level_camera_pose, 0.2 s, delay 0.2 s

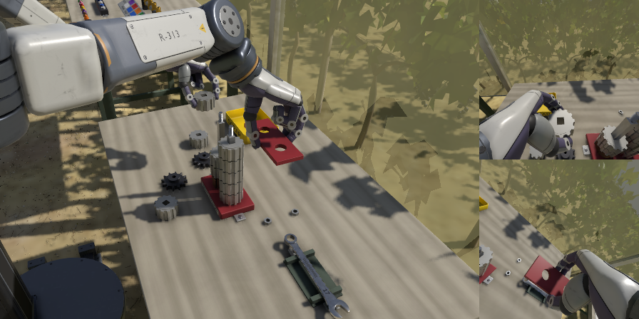R 63 375 555, 5 99 -13, 92 0 40, 45, tips 15 16 124, 23 76 126, 6 76 125, -10 43 56, -22 41 51. L -86 482 891, 35 83 -44, -78 0 -62, 50, tips 16 -13 124, 24 -77 125, 6 -79 125, -10 -43 56, -22 -42 51. Base. Camera 677, 1 61 79, 100 -1 0
R516594389505599487592500540045t500500500i500500500m500500500r500500500l500500500 L478621473535583456422500438050t500500500i500500500m500500500r500500500l500500500 B500500500

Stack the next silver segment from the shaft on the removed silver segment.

R516594389505599487592500540030t500521496i499489498m500490497r500500499l501499500 L473640487535583457422501438035t502472494i499513497m500514496r499500501l501500500
